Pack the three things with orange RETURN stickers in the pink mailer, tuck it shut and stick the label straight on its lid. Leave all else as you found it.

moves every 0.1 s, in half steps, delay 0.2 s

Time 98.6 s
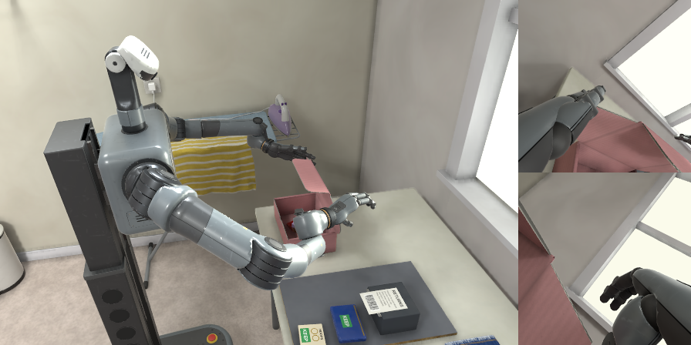C533 R568709500562570536560428535070t517503624i527589625m506590625r484590621e496657398 L523711587525515404407475472028t559397574i533357597m506347601r478356597e406674598

R491500516 L497502474
R488502513t500501500 L491504476
R481502511 L485502478
R476502511 L483500476
R483502506 L488500483r500502503
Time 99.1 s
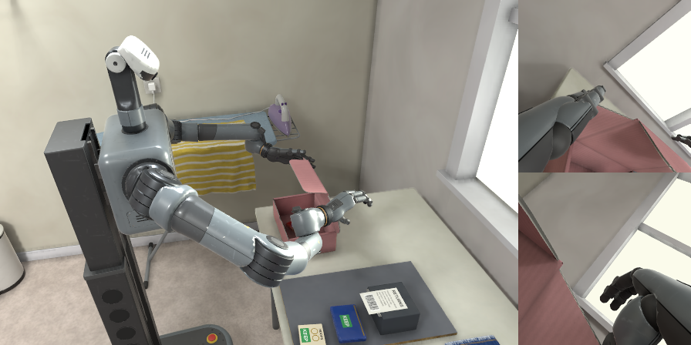C533 R566710503562570536560428535070t515503624i527589625m506590625r484590621e497658400 L522712582529513405408476469028t559397574i533357597m506347601r478354594e403675597

R494502500 Lr500502503
hold
hold
Lr500501501
R499498496501502497500
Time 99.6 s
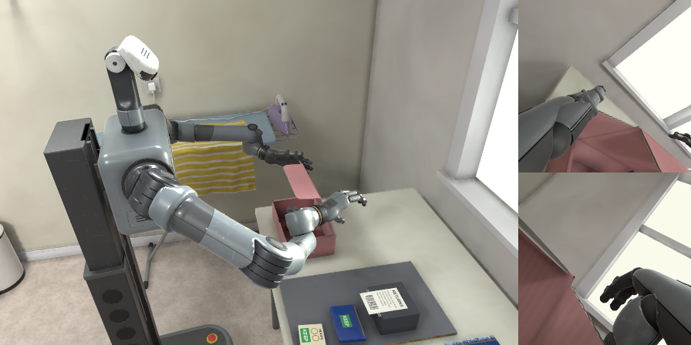C533 R563710505562570536560428535069t516504624i527589625m506590625r484590621e496659400 L520712579528513405408476469028t559397574i533357597m506347601r478356597e400675597

R499500481504504494500 L504498499500496500500
R500502466505508490500 L510498498500490500500
R503506456506512483500e489510487 L512498498501486502500r500499499
R501510457510514479500 L514498497501484504500
R502514465511514479500 L513498500501486502500
